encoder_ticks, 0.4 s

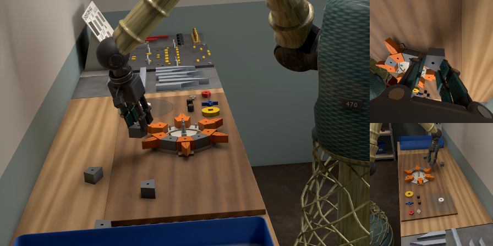R joints 144 -5 -36 111 13 -59 -46, 546 -492 125, -36 -3 -93, 8 -100 0, 34. Torso joints 553. Camera 1712 524 704, -75 -55 -36, -57 82 -6
3685,1996,1633,3314,2195,1376,1528,34,553

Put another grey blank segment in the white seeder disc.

3721,2000,1539,3438,2240,1402,1561,0,553
